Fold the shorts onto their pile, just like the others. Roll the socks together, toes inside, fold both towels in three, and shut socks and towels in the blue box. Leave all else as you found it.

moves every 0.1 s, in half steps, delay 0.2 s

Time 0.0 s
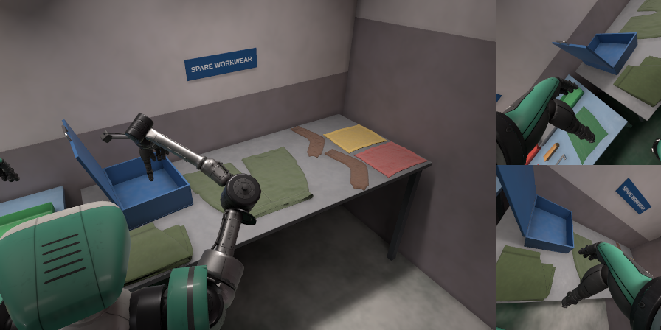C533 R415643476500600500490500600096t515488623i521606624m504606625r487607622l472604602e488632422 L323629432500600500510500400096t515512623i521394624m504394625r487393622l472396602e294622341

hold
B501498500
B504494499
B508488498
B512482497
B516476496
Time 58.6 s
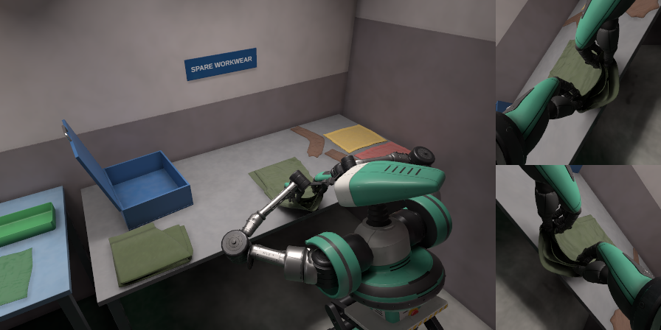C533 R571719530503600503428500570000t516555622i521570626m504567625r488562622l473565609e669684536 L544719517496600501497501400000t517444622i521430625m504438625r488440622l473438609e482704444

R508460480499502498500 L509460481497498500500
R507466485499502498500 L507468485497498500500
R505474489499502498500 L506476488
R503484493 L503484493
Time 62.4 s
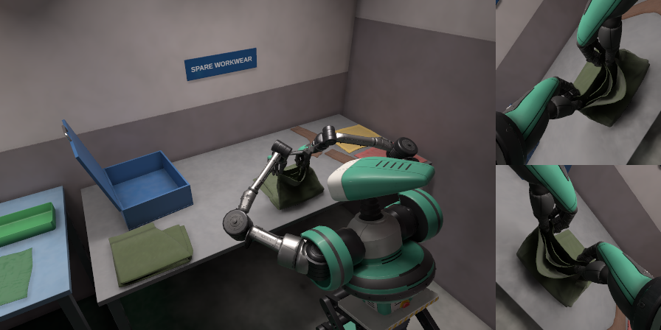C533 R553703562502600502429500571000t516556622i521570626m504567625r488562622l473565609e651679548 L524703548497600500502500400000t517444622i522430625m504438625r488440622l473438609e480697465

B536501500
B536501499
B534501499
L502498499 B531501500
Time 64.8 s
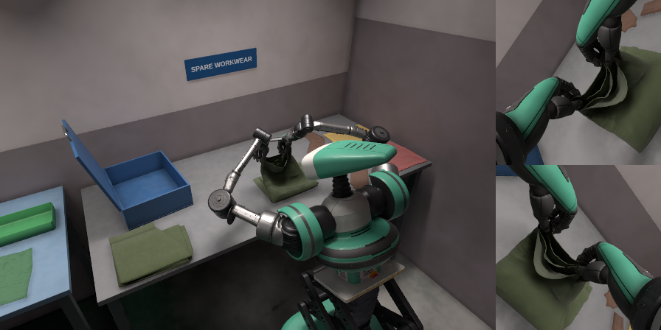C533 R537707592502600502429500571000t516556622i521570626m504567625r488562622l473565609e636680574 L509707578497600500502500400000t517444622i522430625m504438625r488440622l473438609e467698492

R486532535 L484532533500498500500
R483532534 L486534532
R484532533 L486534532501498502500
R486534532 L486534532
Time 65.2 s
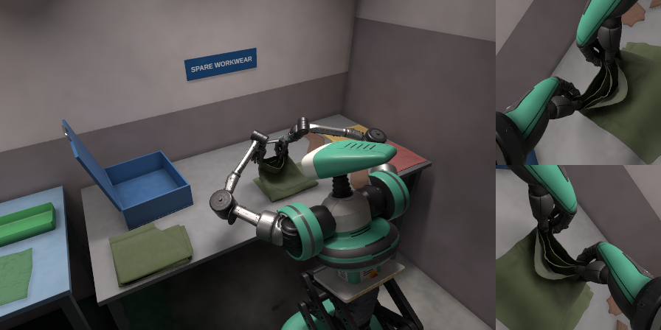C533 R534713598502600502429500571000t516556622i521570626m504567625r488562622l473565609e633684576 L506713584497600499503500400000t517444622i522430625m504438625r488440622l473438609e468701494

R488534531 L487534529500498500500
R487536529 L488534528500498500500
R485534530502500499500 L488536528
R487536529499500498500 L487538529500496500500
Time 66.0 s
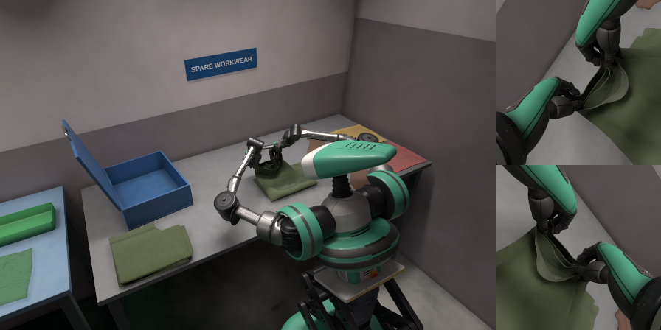C533 R528728611504600501429502571000t516556622i521570626m504567625r488562622l473565609e627690577 L501728596497600498506498400000t517444622i522430625m504438625r488440622l473438609e472707499

R490538524498500497500 L490536524498498501500
R491532521 L490532520498498501500
R492526516 L493526515498498501500
R494520512500500500500 L495520511
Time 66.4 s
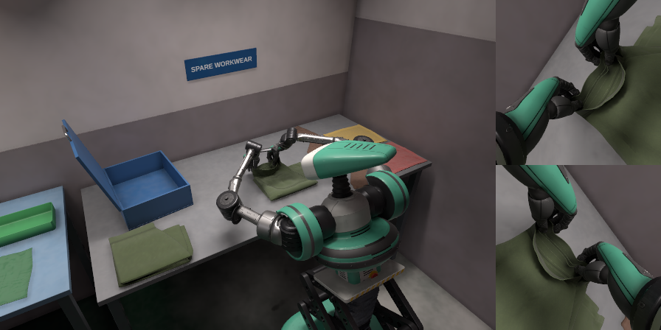C533 R526736616506600499429505571000t516556622i521570626m504567625r488562622l473565609e623694578 L499736601497600496508496400000t517444622i522430625m504438625r488440622l473438609e474708501

R497510507i500481494 L496512505
hold
hold
hold
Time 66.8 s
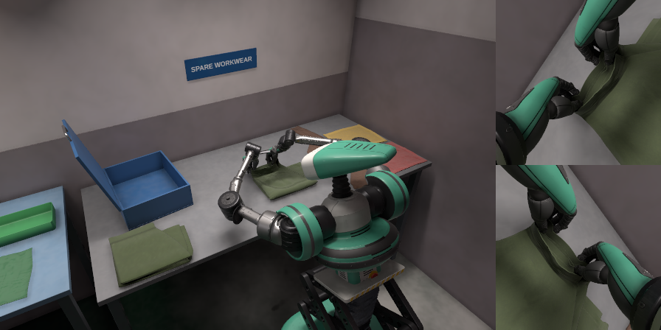C533 R525739618506600499429505571000t516555622i521570626m504567625r488562622l473565609e621695578 L498739602497600495508495400000t517444622i522430625m504438625r488440622l473438609e474710502

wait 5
R500500503 L500500503
R499502506499500498500 L496500505497500500500
R496504508 L494502509
R494504512499500498500 L494504512497500500500
R494504512499500498500 L494506512
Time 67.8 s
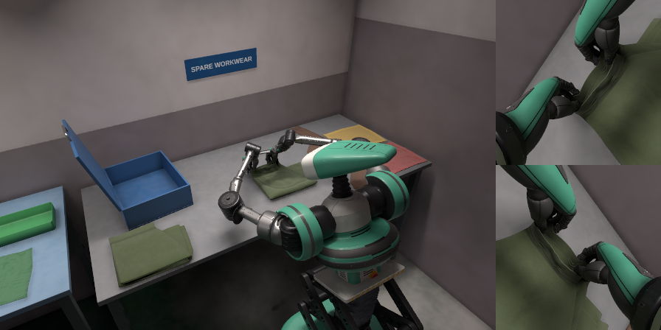C533 R525739618507600498429506571000t517555622i522570626m504567625r488562622l473565609e620695577 L497739603497600494508494401000t517444622i522430625m504438625r488440622l473438609e475709503

R494504512 L494504512497500500500
R494504512499500498500 L492504513
R495504513499500498500 L492504513497500500500
R495504511497500500500 L493504510
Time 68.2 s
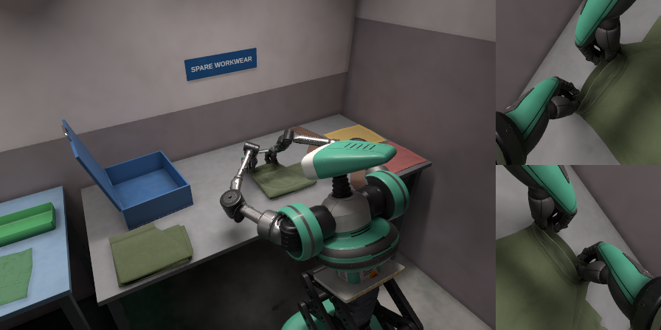C533 R523740621508600498429507570000t517555622i522570626m504567625r488562622l473565609e617696577 L496740606498600492508492401000t517444622i522430625m504438625r488440622l473438609e477709506

R496502508499500498500 L495500506498500501500
R498500504
hold
L500500500
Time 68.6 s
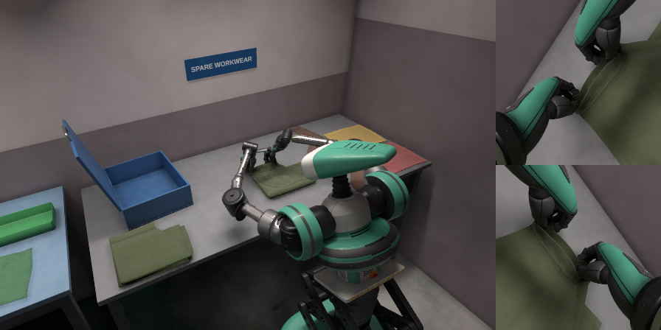C533 R523741623509600496429509570000t517555622i522570626m504567625r488562622l473565609e615696577 L495741608498600491508491401000t517444622i522430625m504438625r488440622l473438609e479709507

hold
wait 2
R497500507t502518490i499483495m500493497r500501500l500501500 L498500504t502483490i499516496m501506497r500498500l500498500
R494500512t500496499i499491498m500499499r500505500l500505500 L494500509t500504499i499508498m500499499r500494500l499494500
R492500513t499476502i499500499m500504500r500509500l500509500 L492500513t499525503i499500500m500491500r500491500l500491500
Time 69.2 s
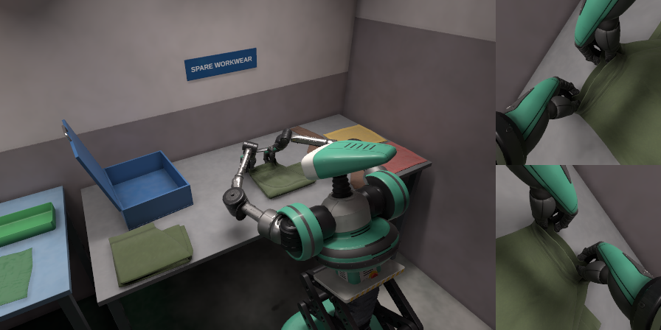C533 R522741623509600497430509570000t517555622i522570626m504567625r488563622l473565609e614696577 L495741608497600491508491401000t517445622i522430625m504438625r488440622l473438610e479709507

R492500513t499472503i499503500m500506501r500509500l500509500 L493500515500498500500t499528503i499497500m500489501r500491500l500491500
R492500513t499470502i500506501 L495498513t498528502i500494501m500491501r500493500l500493500
R491500511498500501500t499483500 L495498513t499520500
R491498511t499493500i500501500 L495500513t499515499i500499500
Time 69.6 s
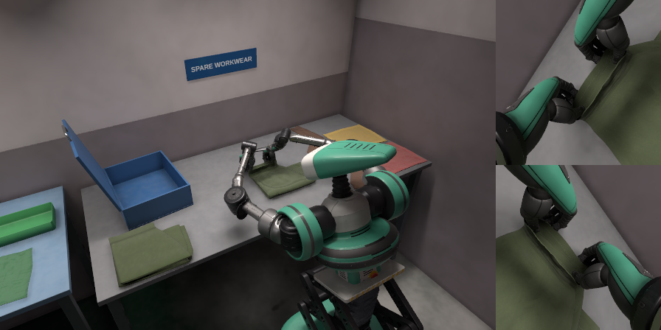C533 R521741626509600496430509570024t516532624i521570625m504571625r488572622l473574609e611697576 L493741610498600490509491401023t516468624i521430625m504430625r488430622l473428610e481708509

R492500513 L495500513t499510499
R492500513 L495500513
R493500515 L495500513t499502500
R492498513504502502500t500501500 L492500513503500500500t499499500
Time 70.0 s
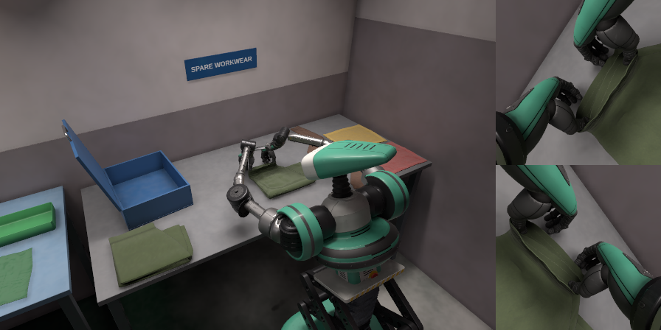C533 R519741629509600495430509570037t515521625i521572626m504572626r488573622l473575609e607697575 L492741614498600491509491401043t515486623i521428625m504427625r488427622l472425610e484707512

R492498513505502504500 L492498513506498501500t499497501
R494494516506502505500 L490496514507498503500t499496501
R494492519506504505500 L492494516508496501500t499495501
R494490516507504507500 L492490516510496500500t499495500
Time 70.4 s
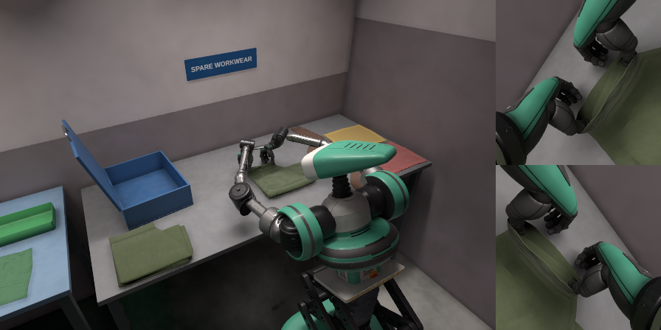C533 R518741631507600497430507571037t515521625i521572626m504572626r488573622l473575609e605697574 L491741616497600493510493401042t515484624i521428625m504427625r488427622l472425610e486707513

R495488511507504507500 L492488513510496500500t499496500
R500484507506504505500t499501499 L495486506508498501500t499496500
R505482504504504502500 L498482501506498501500
R508478501502504503500 L498476497504498499500
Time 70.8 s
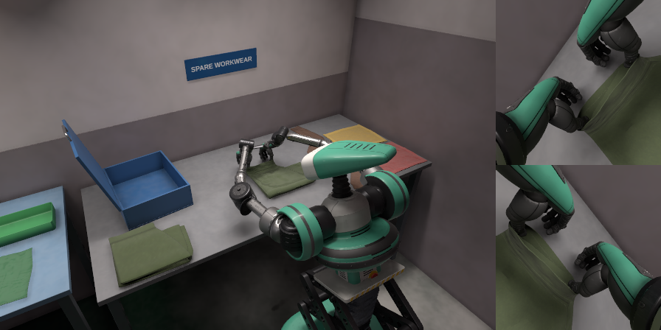C533 R516739635502600503432500574036t515521624i521572626m504572626r488573622l473575609e606697575 L489739620497600499513500401037t515480625i521428625m504427625r488427622l472425610e486707513

R511472502502506503500 L497472495503498500500t499498499
R514466502502506503500 L494466492504498502500e489482491
R516462501503504500500 L494462492504498502500t499499499
R518462497503504500500 L493460490504498499500t499500500
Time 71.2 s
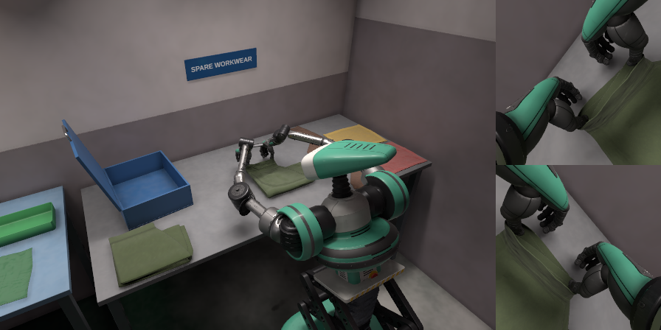C533 R518734635500600504435497576035t515522624i521572626m504572626r488573622l473575609e609694575 L488734619496600502514502401035t515477624i521428625m504427625r488427622l472425610e484705512

R517466496501504502500t500499501 L496466491502498499500t500502500
R516470498 L496468491502498499500
R512476499501502502500 L499474491
R508486497
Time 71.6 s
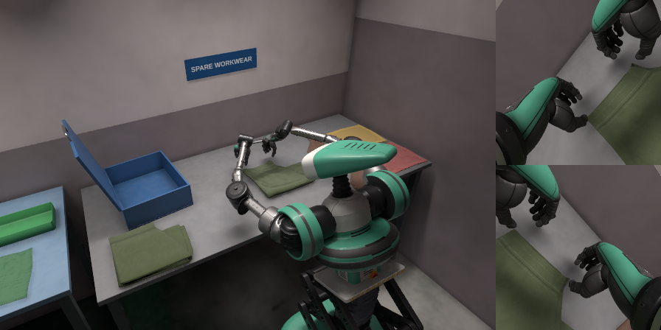C533 R522727635500600505437496578036t515521624i521572626m504572626r488573622l473575609e613691576 L487727617496600504516504401036t514478624i521428625m504427625r488427622l472425610e482702510

L500494497
hold
L500498500501500502500
R500498500
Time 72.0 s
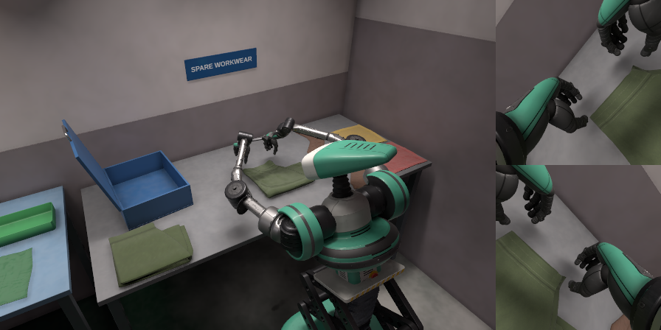C533 R523725635499600506437495578036t515521625i521572626m504572626r488573622l473575609e614691576 L487725616496600504516505401036t514479624i521428625m504427625r488427622l472425610e482702510

hold
R507498493t500495500i500505500m500505500r500505500l500505500 L506498491t501506500i500494500m500494500r500493500l500493500
R520496480t500490500i500510500m500510500r500510500l500510500 L513498476t501512500i500488500m500488500r500488500l501489500
R534494466t500486500i500514500m500514500r500513500l500513500 L524496458t500514500i500486500m500487500r500487500l501489500
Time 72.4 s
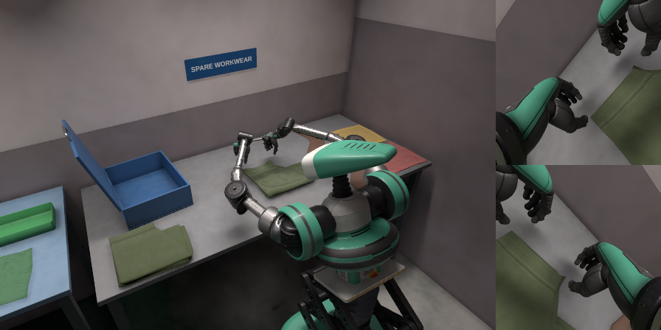C533 R523725635499600506437495578037t515521625i521573626m504573626r488573622l473575609e614691576 L487725616496600505516505401037t514479624i521427625m504427625r488427622l472425610e481702509

R548492453r500510500 L531494441i500491500r500491500
R557494442 L538492429497500500500l500497500e460504457
R564496435499500498500l500501500e582490498 L542494421l500498499
R568496430 L547496417
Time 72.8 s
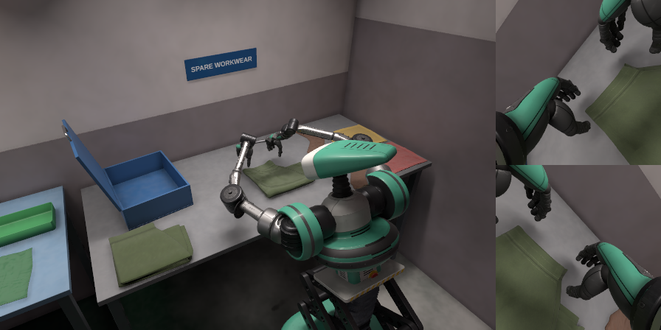C533 R530724628499600507438494578064t514507625i521587626m504587626r488587622l472589609e628690577 L492724607495600505516506401065t515493624i521413625m504414625r488413622l473412610e474704502

R568494427496498498500 L549496413
R567498425 L549498413l499497499
R564500427 L549498413
R563504426 L548504416496498498500
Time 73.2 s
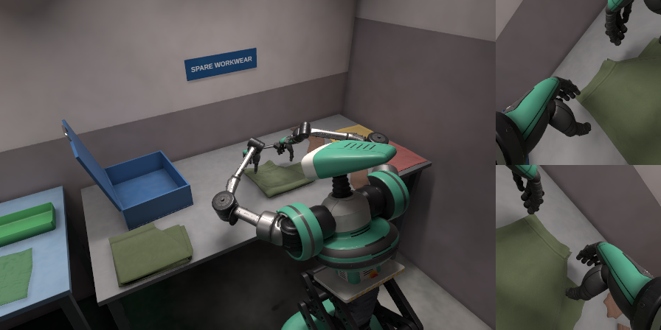C533 R545724612500600506437495577066t514506625i521587626m504587626r488588622l472590609e644689575 L502724588495600504516505401066t514494624i521413625m504413625r488412622l474414610e467705493

R563510426 L549510418e482500468
R559518428 L549518421499496498500
R553524433 L545520429
R543522443 L537522439497496500500
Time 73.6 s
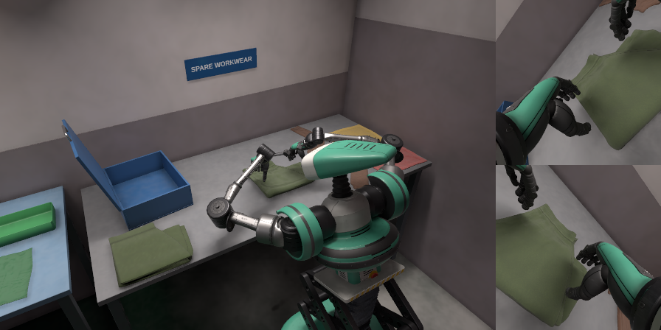C533 R556725599499600506437495577066t514506625i521587626m504587626r488588622l472590609e658691571 L511725574496600503517504402066t514494624i521413625m504413625r488412622l473414610e464706486

R535520456e535500480 L531518453
R523514471e520498486 L521514468
R510506486499500498500
hold
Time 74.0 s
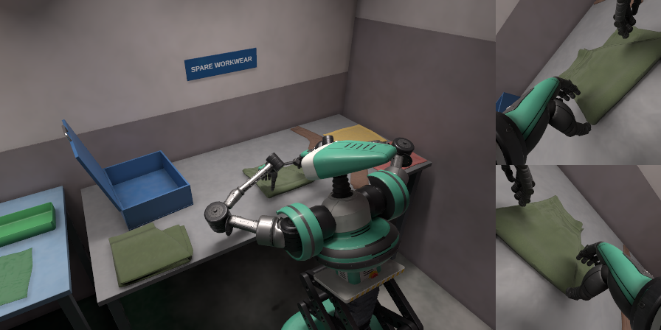C533 R565730588500600505437496578066t514506625i521587626m504587626r488588622l472590609e666692567 L519730562496600503519504402066t514494624i521413625m504413625r488412622l473414610e463708483

R500500500
L500500500
hold
hold
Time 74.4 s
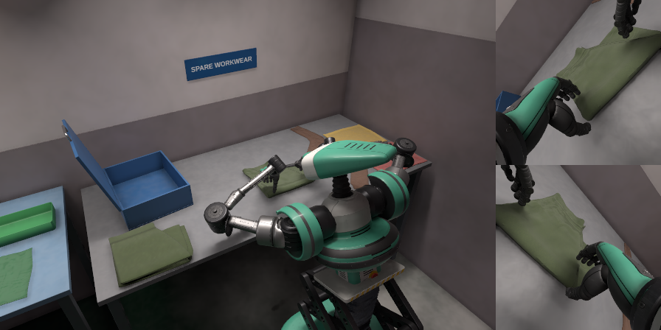C533 R565730587500600505437496577066t514506625i521587626m504587626r488588622l472590609e666692567 L519730561496600502519503402066t514494624i521413625m504413625r488412622l473414610e463708483

hold
R499504498t501501500i500498500m500497500r500498500l500498500 L500504500503500500500t501496500i500503500m500503500r500502500l499498499
R500510497501500502500t501504500i500496500m500495500r500495500l500495500 L500510500503498500500t501495500i500502500m500501500r500505500l499502499
R499518496504500502500i500496500 L502518499504496499500t501485500i500507500m500504500
R502524496505500504500t500504500i500497500 L503524500506496501500t500498500i500501500m500501500l500500499
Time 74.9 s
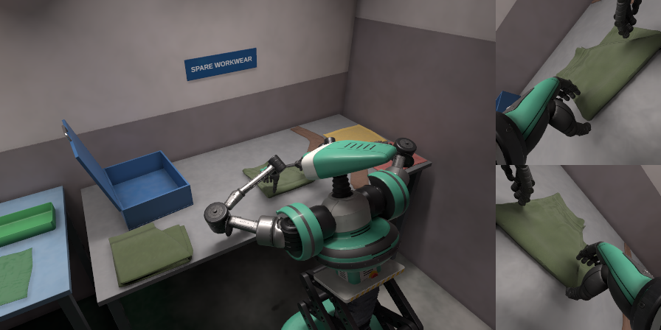C533 R565731587500600505437496577063t515507625i521586626m504585626r488586622l472587609e666693567 L519731561496600503520504402061t515491624i521415625m504415625r488414622l473414610e462708483

R501528494505500504500 L504528499507496503500t500491500i500506500m500504500l500499499
R501528494505500504500t500508499i500495499m500497499 L502526499507494503500t500505500i500499500m500501500
R500526493505500504500t500500499i500499500m500499500 L502526499506494501500t500504500i500499500m500501500
R501526494505500504500t500499500 L502526499506496501500i500498500
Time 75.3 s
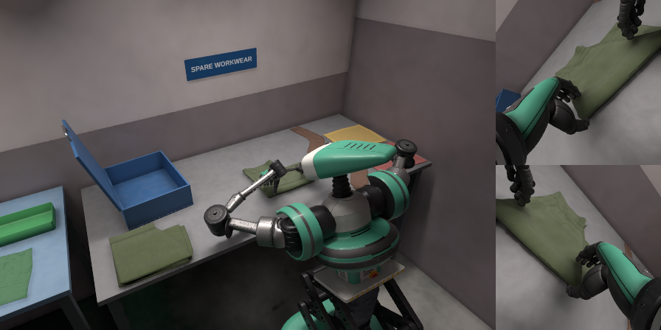C533 R565736586498600509437492577054t515512625i521582625m504582625r488583622l472585609e668695566 L519736562494600508523509403050t515483624i521420625m504418625r488417622l473415609e462711482

R501522494503502505500m500501500 L503522500506496501500
R502514496 L502514499
R500506497501500502500 L502506499
hold
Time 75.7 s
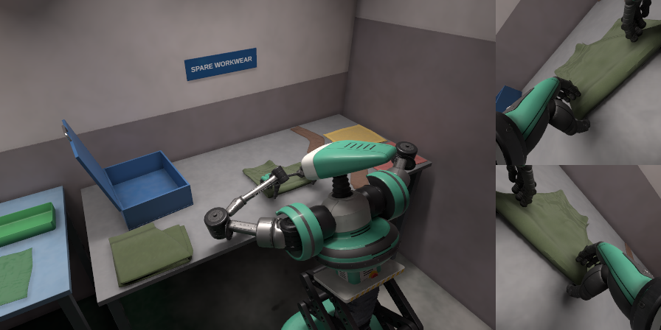C533 R565740585495599511438488577055t515511624i521582626m504582625r488583622l472585609e669697566 L520740562494599511526512404056t515488624i521418625m504418625r488417622l473415609e462713481

L500500500
hold
R500500500
hold
R500502500 L500502500
R500504500 L500504500
R500506500 L500506500
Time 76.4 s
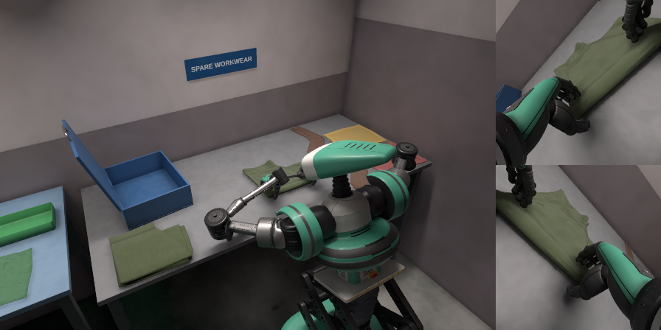C533 R565741585495599512438488577056t515511624i521582626m504582625r488583622l472585609e669697566 L520741562494599511526512404056t515488624i521418625m504418625r488417622l473415609e462714481

R500508500 L500506500
R500508500 L500508500
R500506500 L500508500
R500506500 L500508500
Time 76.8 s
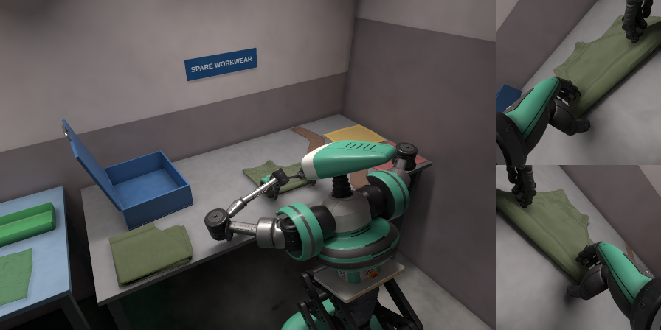C533 R565742585495599512438488577056t515511624i521582626m504582625r488583622l472585609e669698566 L520742562494599511526512404056t515488624i521418625m504418625r488417622l473415609e462714481

R500506500 L500506500
R500508500 L498506501
L498508501
Rm500501500 L498506501500500500500
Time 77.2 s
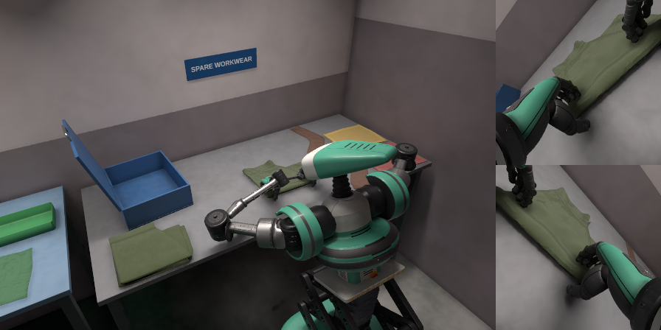C533 R565743585495599512437487577055t515511624i521582626m504582625r488583622l472585609e669698566 L520743562494599511526512404056t515488624i521418625m504418625r488417622l473415609e462715481

Ri501501500
R500506503m501501500 Lt500501501
Rt500499500
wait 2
L500508500t499501500
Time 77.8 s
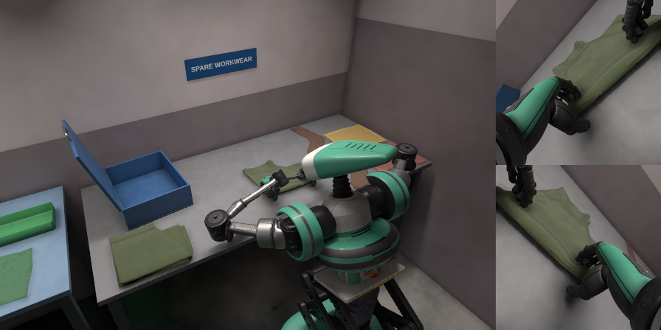C533 R565743586495599512438488577056t515511624i521582625m504583626r488583622l472585609e669698566 L520743562494599511526512404056t515488625i521418625m504418625r488417622l473415609e462715481

Rm500501501
Ri499500500 Li501500500
Rm499500501
Rm499500500
Rt500504500i500496500m500496500r500496500l500495500 Lt500497500i500504500m500504500r500504500l500506500
Rt500505500i500495500m500494500r500495500l500494500 Lt500496500i500505500m500505500r500505500l500507500
Ri500495500r500495500l500494500 L498506501i500505500m500505500r500505500l500507500
Rt500505500i500495500m500494500r500495500l500494500 Lt500495500i500505500m500505500r500505500l500506500
R500506500t500505500i500495500m500494499r500495500l500494500 Li500505500m500505500r500505500l500506500
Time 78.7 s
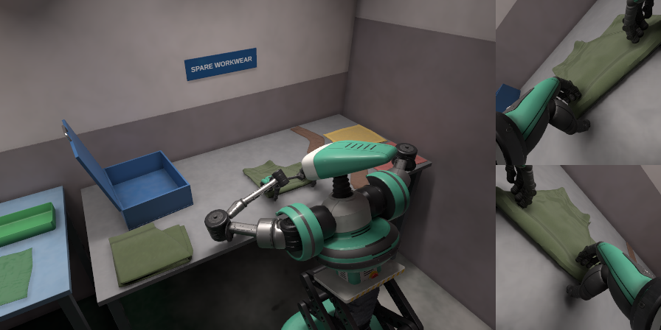C533 R565743586495599512437488577052t515513624i521579626m504579626r488579622l472580609e669698566 L520743562494599511526512404052t515488625i521421625m504421625r488421622l473421609e462715481

Ri500495500m500494499r500494500l500494500 Lt500495500i500505500m500505500r500506500l500506500
Rt500505500i500494500m500494500r500494500l500495500 Lt500495500i500505500m500505500r500506500l500506500
Ri500494500m500495500r500494500l500495500 Lt500495500i499505500m500506500r500506500l500505500
Rt500505500i500494500m500495500r500494500l500495500 Lt500494500i499505500m500506500r500506500l500505500
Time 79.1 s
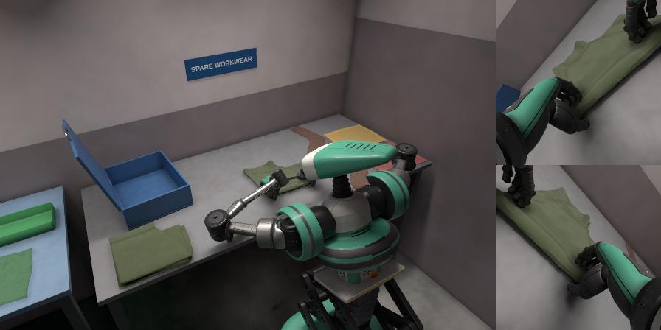C533 R565743586495599512437487577042t515517624i521574626m504574626r488571622l472572609e669698566 L520743562494599511526512404044t515484625i522425626m504427626r488429622l472430609e462715481

Rt500505500i500493500m500494500r500494500l500495500 Lt500494500i500506500m500506500r500506500l500505500
Rt500505500i500493500m500494500r500494500l500495500 Lt500494500i500506500m500506500r500506500l500504500
Rt500505500i500492499m500494499r500494499l501495500 Lt500494499i500507499m500507499r500506500l500504500
Rt500505500i500491499m500493499r500494499l501495500 Lt500494500i500507500m500507499r500506500l500504500
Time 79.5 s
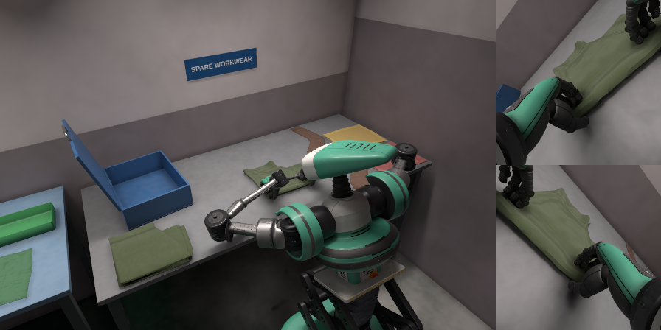C533 R565743586494599512437487577034t515522624i521570626m504570626r488565622l472566609e669698566 L519743562494599511526513404034t515479625i521429626m504431626r488435622l472435609e462715481

Rt500506500i500491499r500494500l500495500 L500508497t500494500i500507500m500507499r500506500l500504500
Rt500506500i500497499m500494500r500495500l500495500 Lt500495500i500507499m500507499r500506500l500504500
Rt500507500m500494500r500495500l500495500 Lt500494500m500507499r500506500l500504500
R503508500t500507499m500494499r500494500l500495500 L499508498t500494500i499503499m500507499r500506499l500504500
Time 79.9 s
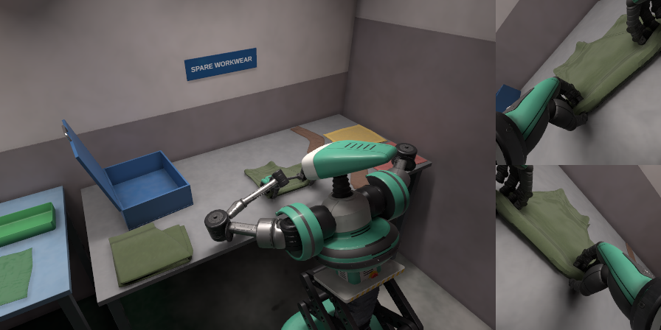C533 R565743586494599512437487577024t515526625i521565626m504564626r487558622l472559609e669698566 L520743562494599512526513404022t515473625i522434626m504437626r488444622l472441609e462715480

Rt500508499m500498499r500494500l500495500 Lt500493499m500502499r500506499l500504500
Rt500511497i500495499m500496498r500502499l500504500 Lt500493500r500506500l500504500
Rt502522493i499489497m500493497 Lt500492499r500504500l500505500
Rt503531487i499483494m500490496 Lt499492499l501505500
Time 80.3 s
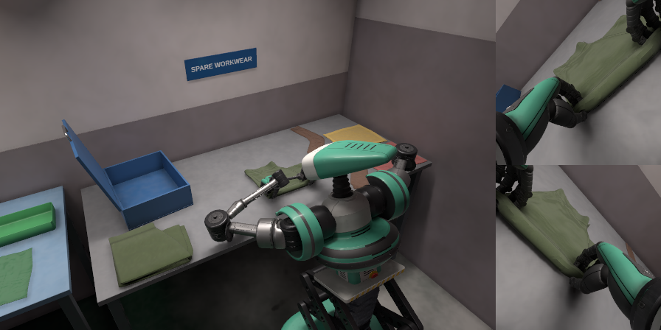C533 R565743586494599512437487577020t515529625i521565625m504563626r487553623l472554609e669698566 L520743562494599512525513404017t516469625i521435626m504439626r488450622l472445609e462715480

R503506500t502527487i499484494m500490496 Lt500489497i500506499m500504499r500493499l501495500
R503506500t502522489 Lt501477491i500513496m501508497
Ri499485495l500499500 Lt503467485i499519494m501511496
R503508500m501490497r500498500 Lt502471485i499518493m501511495
